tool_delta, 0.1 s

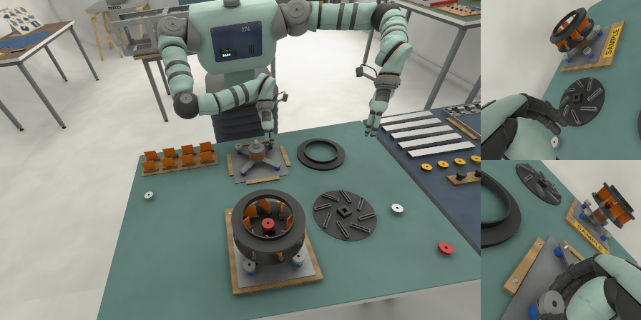R 49 601 757, 0 100 1, -7 1 -100, 24, tips 13 20 105, 21 57 106, 5 57 106. L 342 472 618, 0 100 0, 39 0 92, 48, tips 12 -9 104, 20 -69 105, 5 -69 106. Base. Camera 644, -7 67 74, 99 10 0

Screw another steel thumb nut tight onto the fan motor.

R500500501500500494503t500498500i500501500m500502500 L500500500500500500501t500500500i500500500m500500500 B500500500
